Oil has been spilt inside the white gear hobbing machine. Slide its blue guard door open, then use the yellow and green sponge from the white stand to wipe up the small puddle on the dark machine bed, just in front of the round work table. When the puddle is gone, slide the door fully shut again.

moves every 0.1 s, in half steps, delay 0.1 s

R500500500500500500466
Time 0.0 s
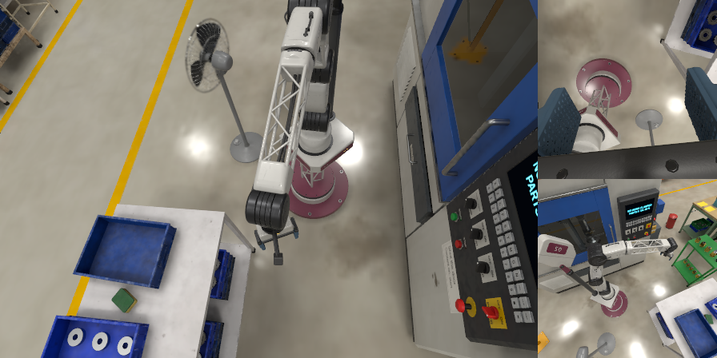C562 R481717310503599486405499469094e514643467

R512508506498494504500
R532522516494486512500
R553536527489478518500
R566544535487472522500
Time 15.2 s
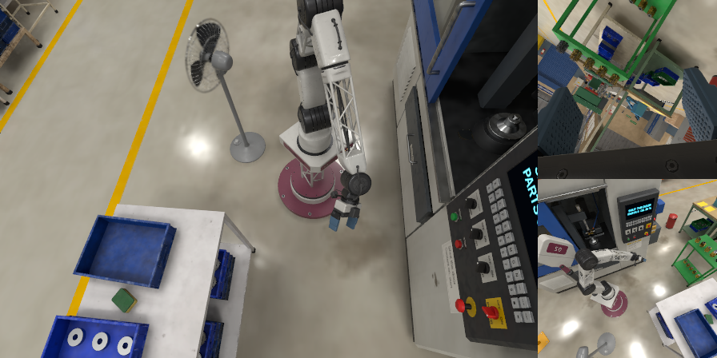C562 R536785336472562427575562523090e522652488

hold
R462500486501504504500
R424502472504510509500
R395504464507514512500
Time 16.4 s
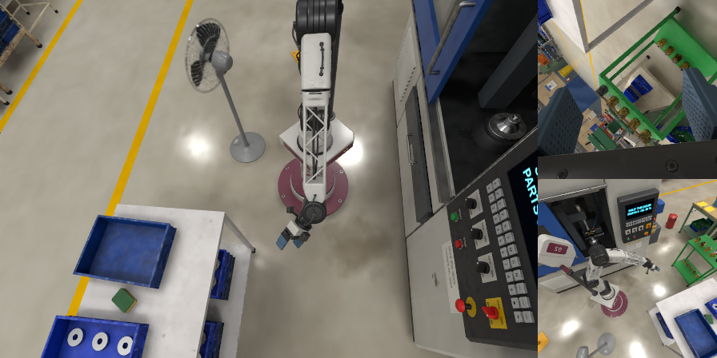C562 R475787319441562448559577525090e517652461

R369504466526504521500
R370502467527504520500
R369504469530502520500
R369504469532502519500
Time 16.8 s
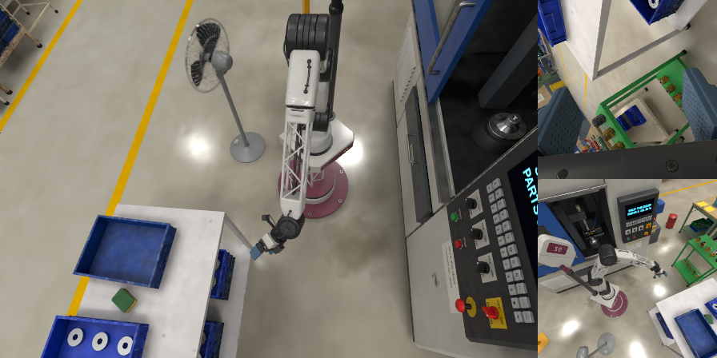C562 R451787313433562460550578537090e511653450

R369502466532500516500
R371502465534500515500
R370504467535500514500
R370504467536498511500
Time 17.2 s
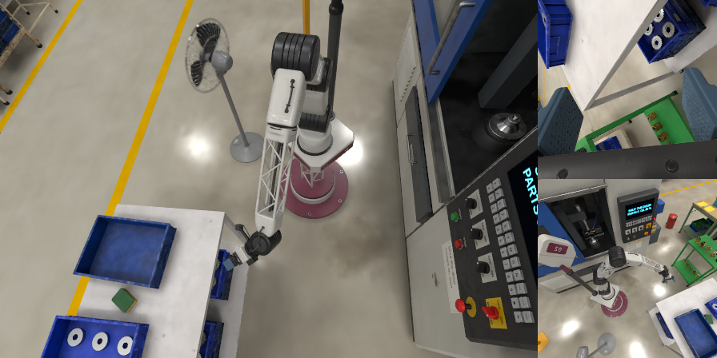C562 R424788306426562475542572555090e501657435

R370504467534498509500
R370502467533498508500
R372504466534498505500
R372502466532498503500
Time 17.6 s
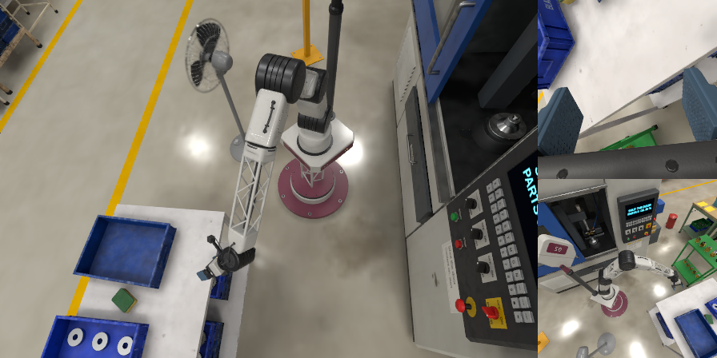C562 R397789299422562489537558572090e489664421

R372504466530500503500
R373504468528500501500
R373504468526500501500
R372504466523500498500
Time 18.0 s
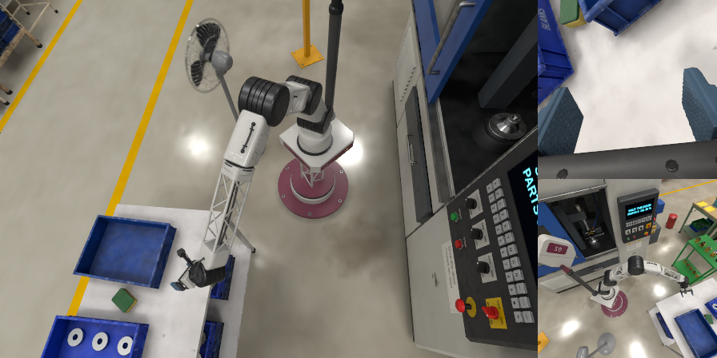C562 R370790293422563503537541583090e474673408

R374504465522500496500
R374504465521500494500
R375504467520500493500
R375504467518498491500
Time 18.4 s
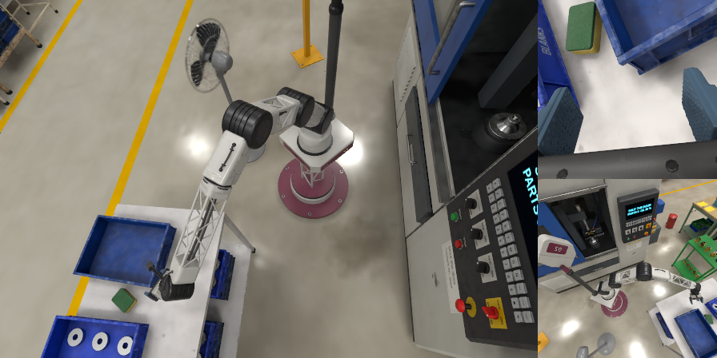C562 R340791284425565515538524589090e455690395

R375504467517498490500
R379504466517498490500
R384506469514500489500
R393506471512500489500
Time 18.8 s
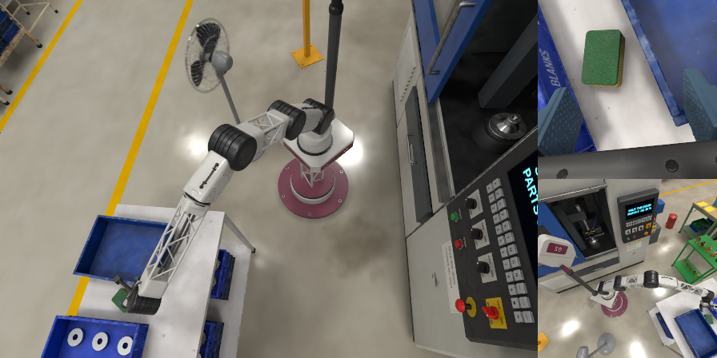C562 R318791279430568522539511591090e443704388

R398504471510498490500e434610465
R414504475508498491500e442606469
R430502480505500494500
R456502488503500498500
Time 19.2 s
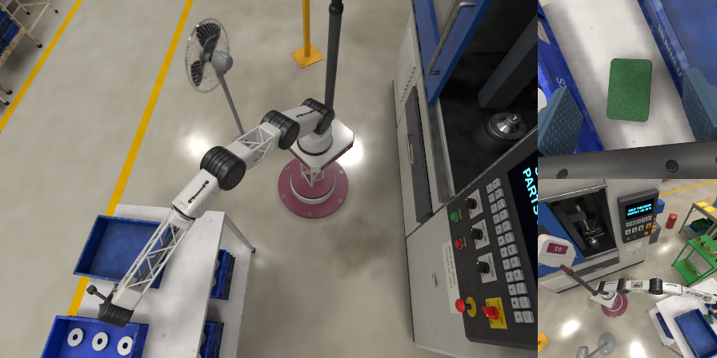C562 R296792273436572527539500592090e426730379

R482502493
hold
hold
hold
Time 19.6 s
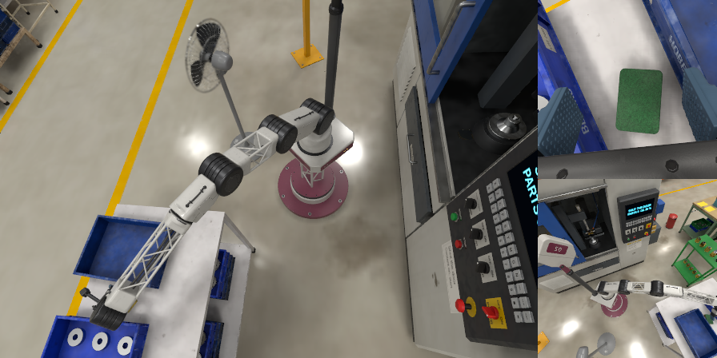C562 R294793272436572527539500592090e424733378

hold
hold
hold
R502498499
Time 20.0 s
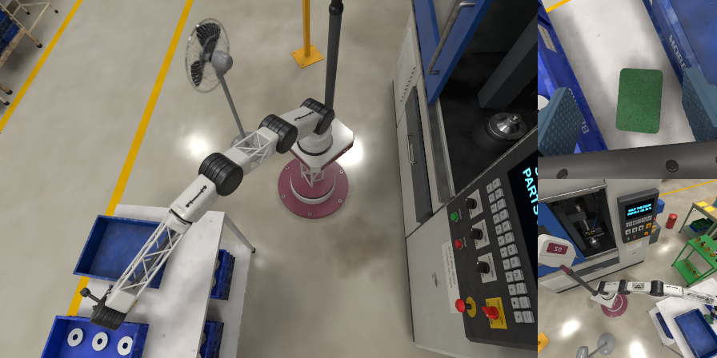C562 R294793272436572527539500592090e424733378

hold
hold
hold
R500528500502498503500
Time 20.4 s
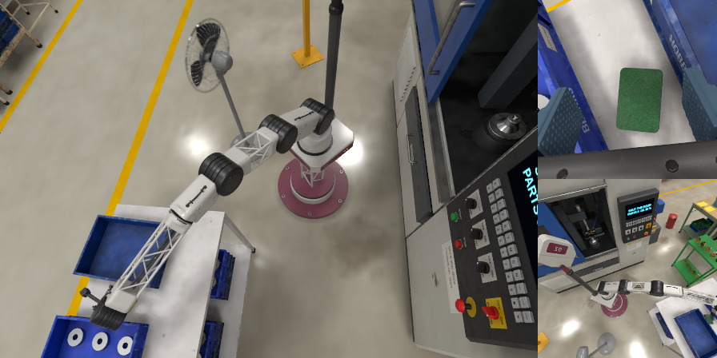C562 R294792272436572527539500592090e425733378

R500558503503496508500
R498582504504496509500
R496578505503498508500
R495580506501498504500
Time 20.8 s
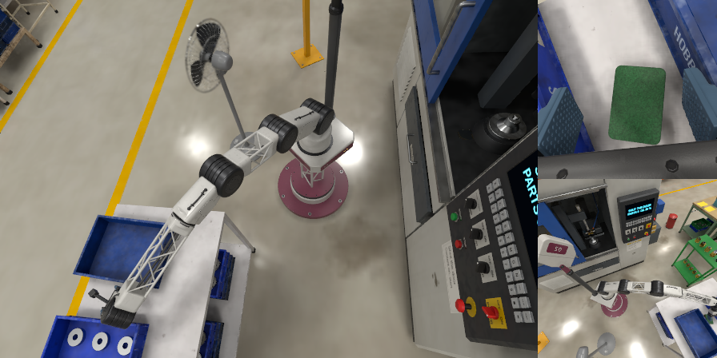C562 R294804272432568527537500593090e425735377

R492570506
R491552504
R494542502
R496524501
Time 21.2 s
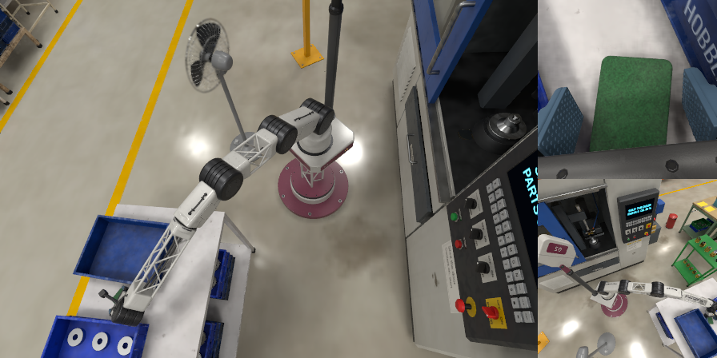C562 R292819273431567527537500593090e422741376

hold
hold
hold
hold
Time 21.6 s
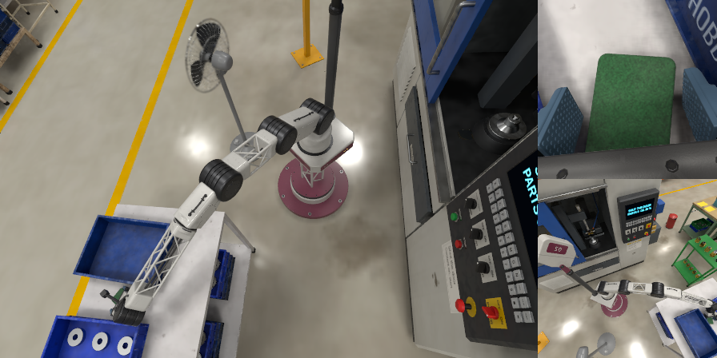C562 R292820273431567527537500593090e422742376

R500500500500500500460
R500500500500500500460
R500500500500500500460
R500500500500500500460
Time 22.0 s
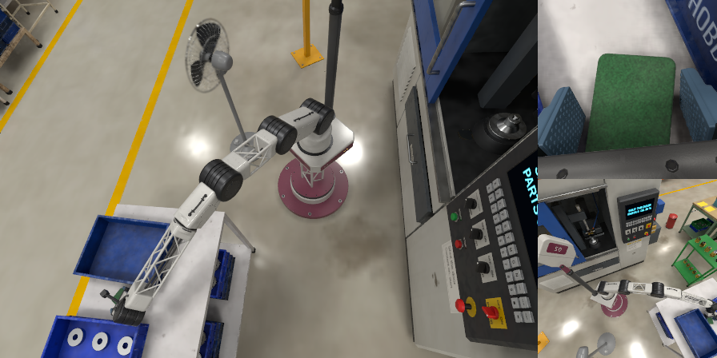C562 R292820273431567527537500593071e422742376

hold
hold
hold
hold
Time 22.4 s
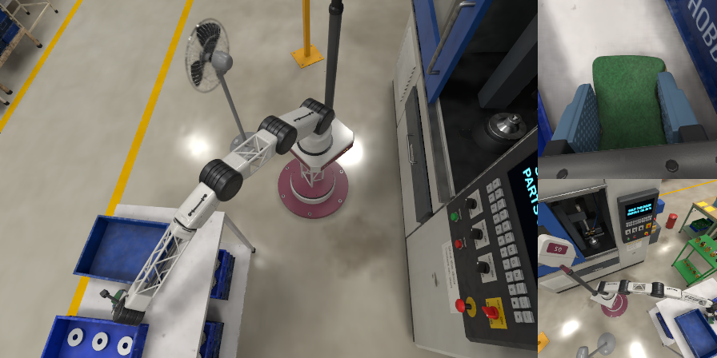C562 R292819273431567527537500593047e422742376

hold
hold
R500500500500500500497
R501478502
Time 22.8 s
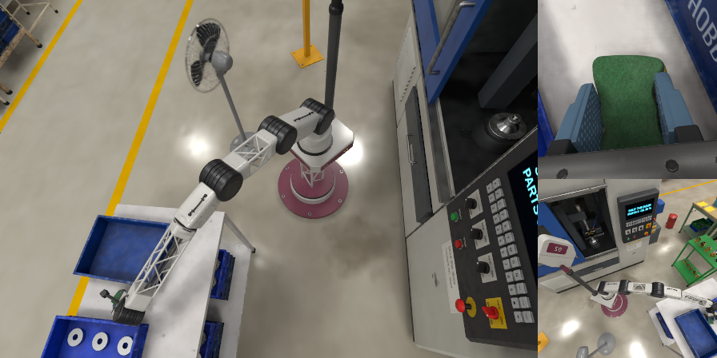C562 R292819273431567527537500593045e422742376

R503452500
R503428498
R503452498
R502480499
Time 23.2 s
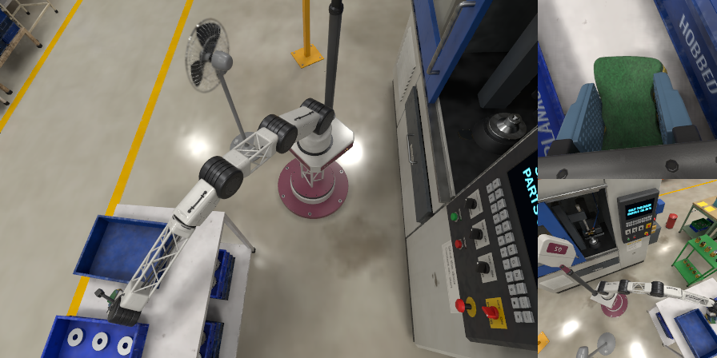C562 R293809273431567527536500593045e423738377

hold
hold
R500500500
hold
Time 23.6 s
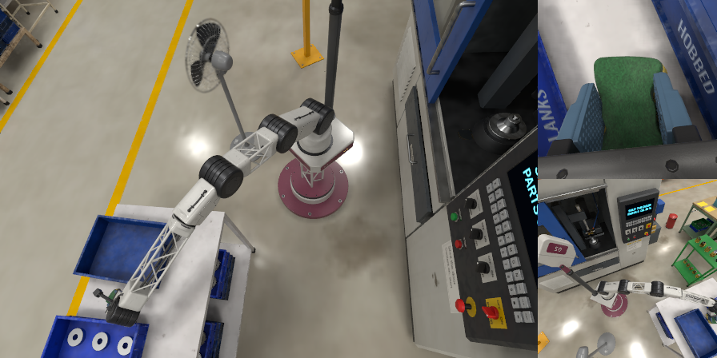C562 R293809273431567527537500593045e424737377

R500492500
R503468500
R510442500
R521424502500498500500
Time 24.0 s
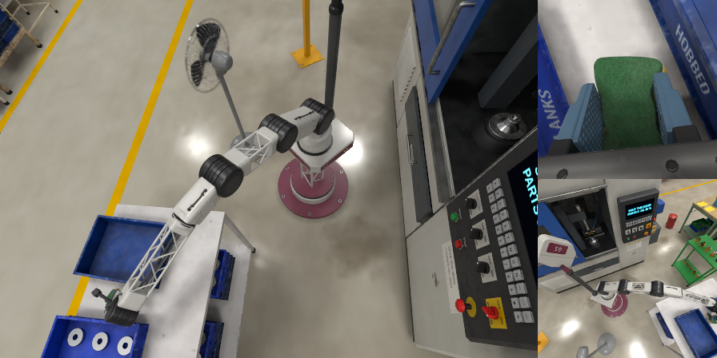C562 R293804273431567527537500593045e424736377

R539422506500494500500
R565426513501492502500e550392530
R586442521501488502500
R598468527501486502500
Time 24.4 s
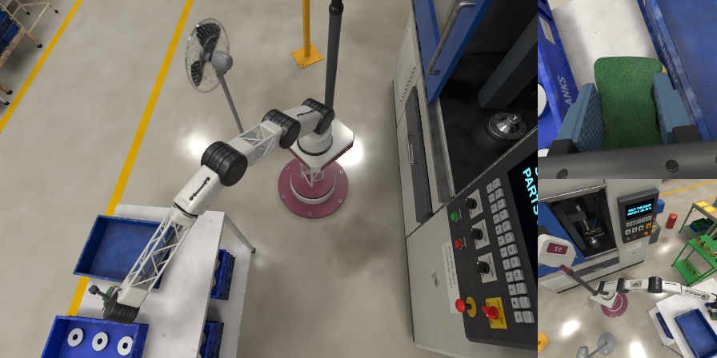C562 R306788276428566523531500595045e434714384

R602484529501486502500
R609498528501484502500
R612498529501480502500
R619500528501478502500
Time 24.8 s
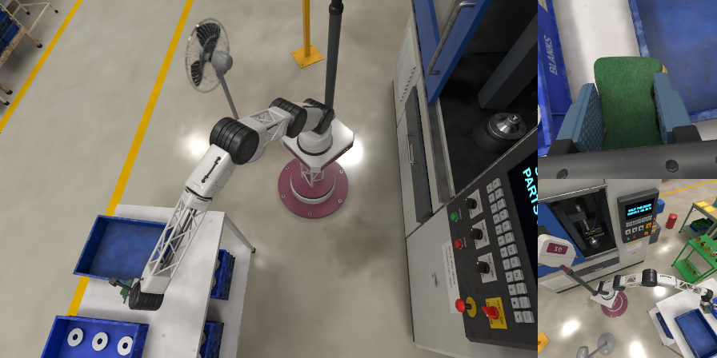C562 R325786281425565515521500598045e445699391

R621498531501478502500
R622500533501478502500
R624500532500476503500
R624500532500478500500
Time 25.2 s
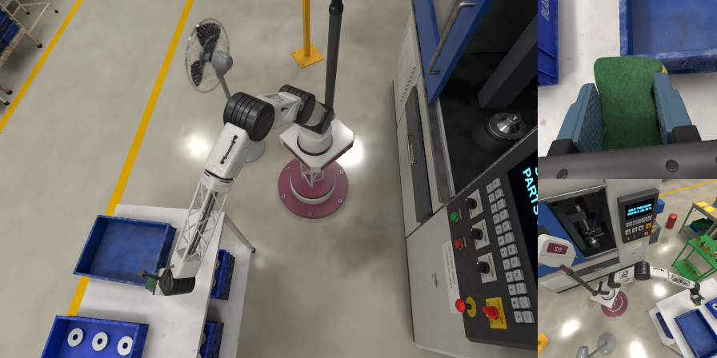C562 R354786288422562501502500600045e465678404

R624500532500478500500
R623500530500478500500
R623502530502478499500
R624500532502480499500
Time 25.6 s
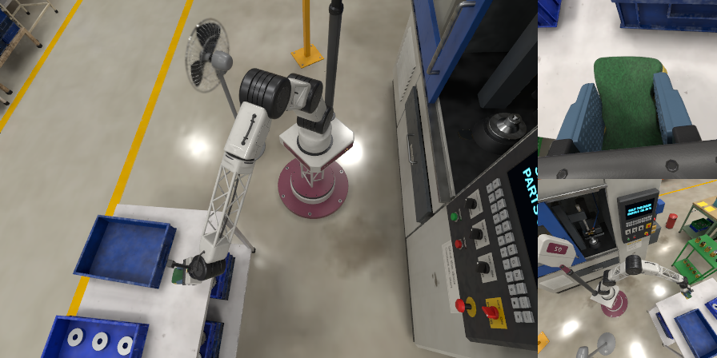C562 R381786295423562488485500599045e479667416

R624500532500478497500
R623498530499478498500
R623500530500478500500
R623500530502476499500
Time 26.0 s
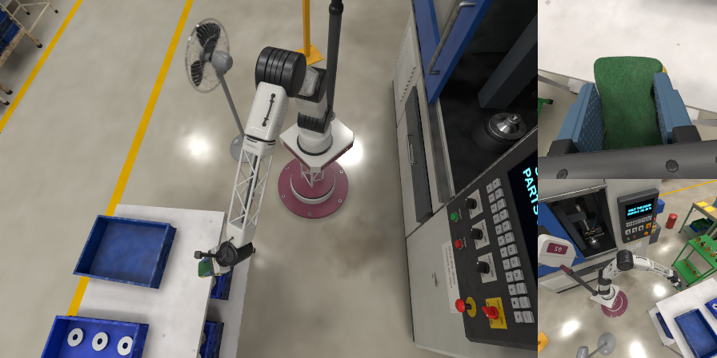C562 R407786302426562476470500595045e492659428

R620500530502476499500
R610498527500478500500
R598500524499480498500
R565500516500486497500
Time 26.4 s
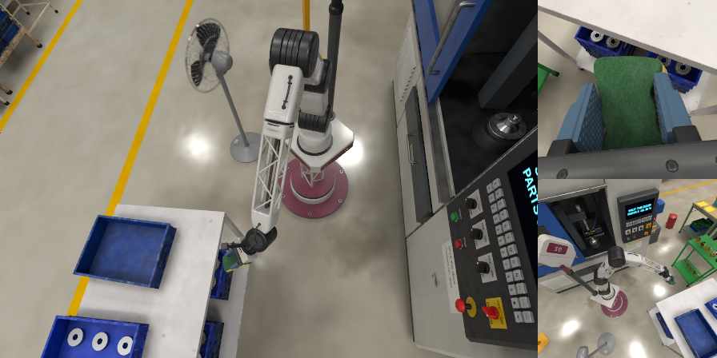C562 R430786308431562464454500589045e502654439

R526498505
R504502499
R499500498500500500500
hold
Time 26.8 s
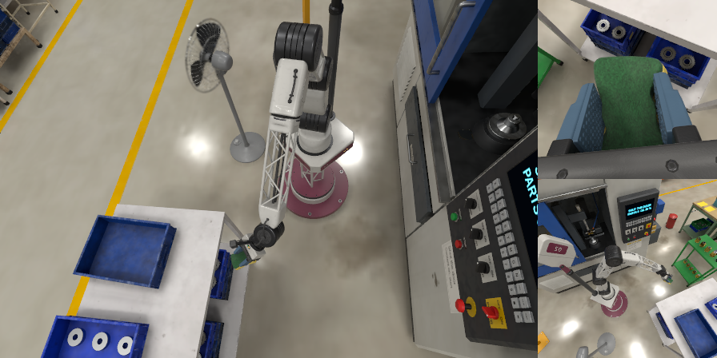C562 R434786309432563463452500588045e504653441

hold
hold
hold
R497500500
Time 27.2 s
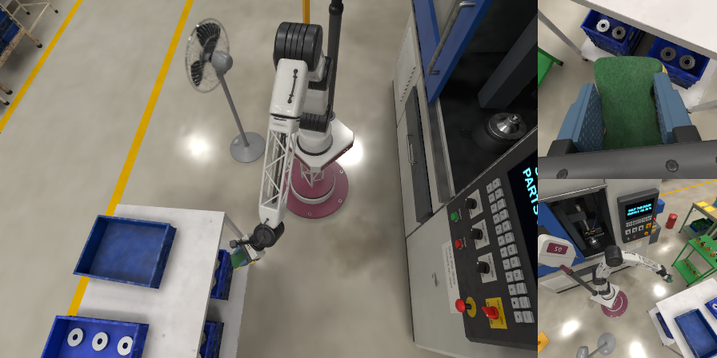C562 R434786308432563463452500588045e504653441

hold
R498500501
hold
hold
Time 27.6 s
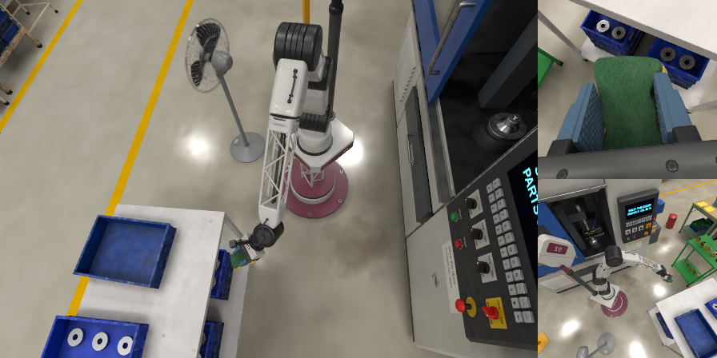C562 R433786309432563463452500588045e504653441

R540500510500492500500
R582500519500482500500
R610498527500476500500
R624502532500472500500
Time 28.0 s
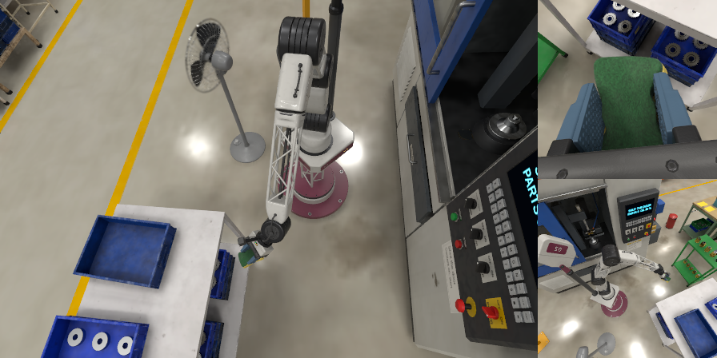C562 R444786311435563457445500584045e507652445

R631500534500470500500e539478561
R634500534502470499500
R635500533502468499500
R635500533502466499500
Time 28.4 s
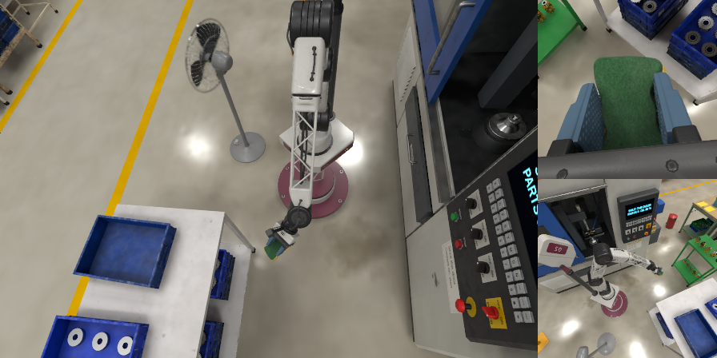C562 R472786318445563445429500570045e515648458

R636500535500466497500
R636500535500466497500
R636502535502464499500
R638500534502464499500
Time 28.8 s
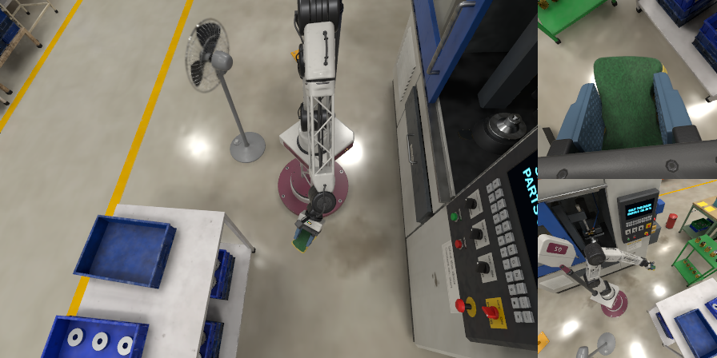C562 R504786326463564432412500548045e521646474

R638500536502464499500
R639500538500462500500
R637500539500462500500
R637502542502462499500
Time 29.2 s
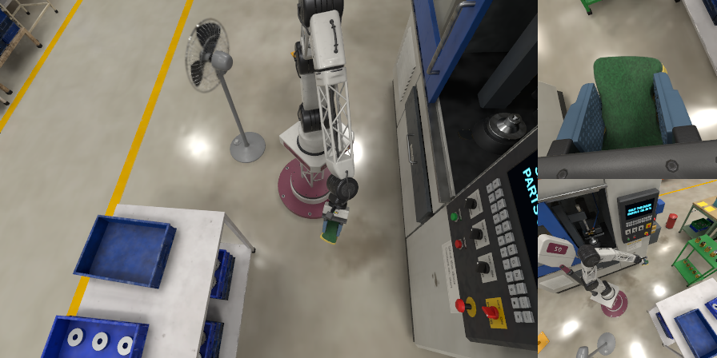C562 R529786333479564426404499527045e522646481

R637500545502462499500
R635500549500460497500
R634500552502460499500
R634498554502460499500
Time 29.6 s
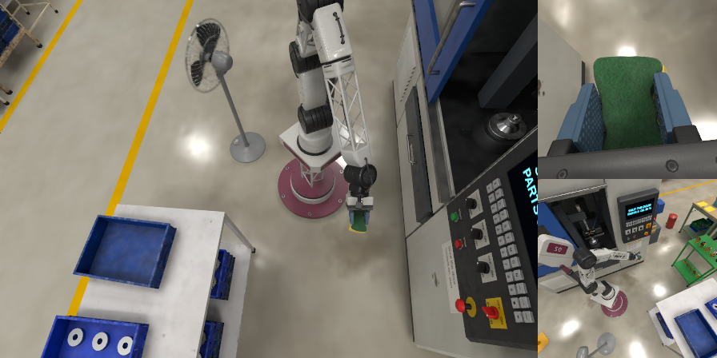C562 R557786343500564423400500500045e522647490

R632498559502460499500
R628498564502460499500
R626500568502460499500
R624500575502460499500
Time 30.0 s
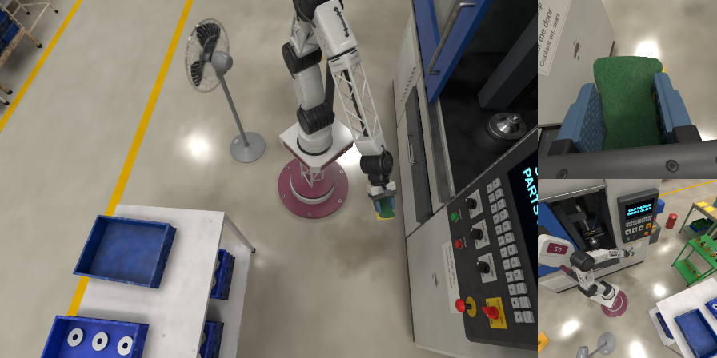C562 R588786358523565428405499469045e520650497

R620498580502460499500
R615498586502460499500
R610498593502460499500
R601498601503460500500
